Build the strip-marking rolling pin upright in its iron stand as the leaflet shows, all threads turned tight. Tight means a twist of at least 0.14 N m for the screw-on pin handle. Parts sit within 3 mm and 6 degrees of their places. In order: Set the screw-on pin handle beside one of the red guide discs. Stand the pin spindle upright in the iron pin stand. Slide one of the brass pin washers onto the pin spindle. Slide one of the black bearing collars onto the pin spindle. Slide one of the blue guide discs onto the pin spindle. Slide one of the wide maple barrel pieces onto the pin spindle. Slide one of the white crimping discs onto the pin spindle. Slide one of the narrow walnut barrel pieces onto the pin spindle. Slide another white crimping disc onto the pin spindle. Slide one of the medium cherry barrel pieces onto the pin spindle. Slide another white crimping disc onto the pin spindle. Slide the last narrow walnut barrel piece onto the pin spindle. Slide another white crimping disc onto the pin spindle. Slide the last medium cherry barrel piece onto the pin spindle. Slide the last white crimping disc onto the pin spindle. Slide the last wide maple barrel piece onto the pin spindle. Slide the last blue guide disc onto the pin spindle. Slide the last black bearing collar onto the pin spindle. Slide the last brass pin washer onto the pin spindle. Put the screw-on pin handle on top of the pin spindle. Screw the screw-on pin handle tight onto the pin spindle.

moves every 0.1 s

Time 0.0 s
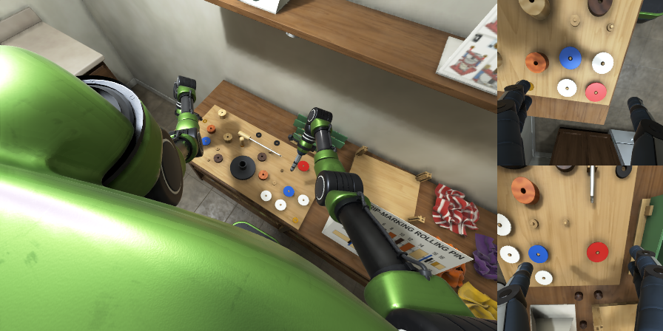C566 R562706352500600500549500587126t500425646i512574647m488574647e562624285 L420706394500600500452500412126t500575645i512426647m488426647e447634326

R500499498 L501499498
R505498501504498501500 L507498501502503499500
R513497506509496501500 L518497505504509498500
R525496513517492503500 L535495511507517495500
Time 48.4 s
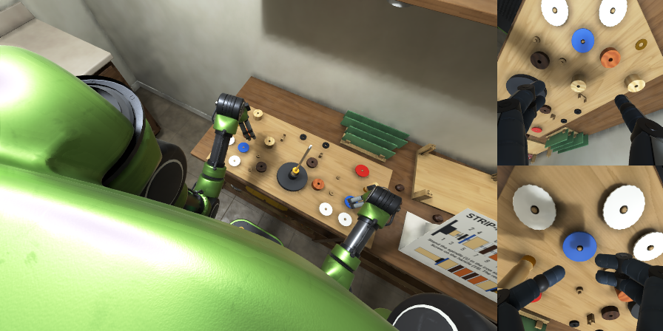C566 R619698298494599515407500464036t500473630i512526631m488526631e553653215 L498666370531595506480500598097t500558649i512444650m488443650e460653277

Lt500517496i500482496m500483496
Li500492498
hold
L500499499t500498500i500502500m500502500
L509503501500501501500t500489500i500512500m500511500
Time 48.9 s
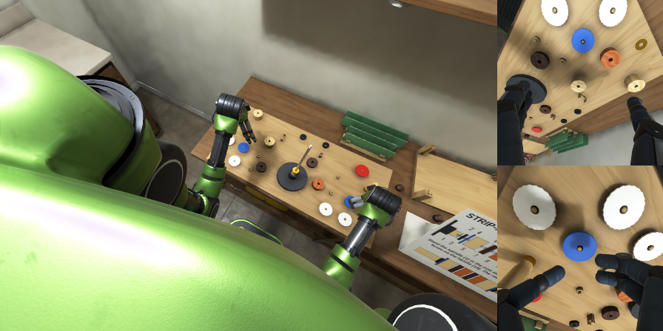C566 R619698298494599515407500464036t500473630i512526631m488526631e553653215 L498666370531595506480500598126t500575646i512426647m488427647e460653277

L520509504500503501500t500488500m500512500
L536516507500505502500t500490499i500510499m500511499
L549522510500506503500t500490499i500510499m500511499
L558526512501508504500t500489500i500511500m500512500
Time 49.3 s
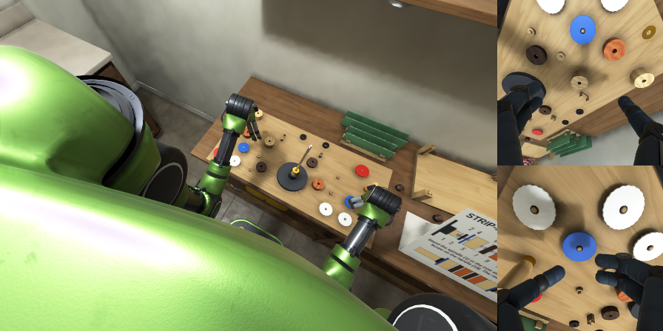C566 R619698298494599515407500464036t500473630i512526631m488526631e553653216 L508671372529596504485500599101t500560645i512442647m488442646e462653281

L562528512501508504500t500488500i500512500m500513500
L563528512501509504500t500488499i500512498m500513496
L563528512500508504500t500488495i500512494m500512492
L563528512500509504500t500488489i500513488m500514485
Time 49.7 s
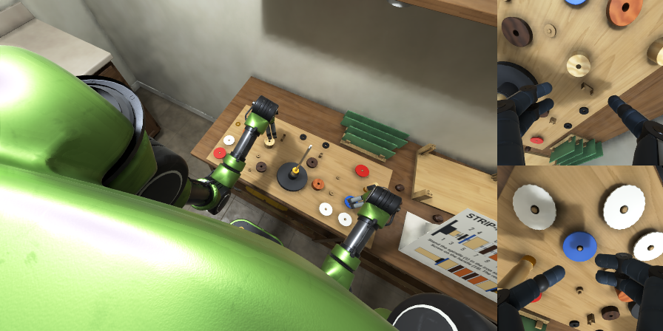C566 R618698298494599515407500464036t500473630i512526631m488526631e553653215 L525679376525597502493499600074t500547645i512455645m488457644e470651289

L563528512500508504500t500487485i500513486m500512488
L563528513501509504500t500489489i500509490m500504493
L563528513501508504500t500496494i500503495m500503497
L563528513501509504500t500500499i500498500
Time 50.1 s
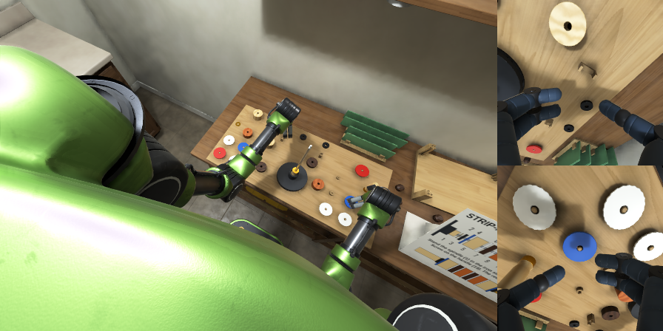C566 R618698298494599515407500464036t500473630i512526631m488526631e553653215 L548690382519598500504500600045t500531630i512470631m488469631e481646299

L562528512500508503500t500499499i500501499
L558530512500508503500i500502500
L551531510500507503500
L535532507501505502500t500499500i500501500
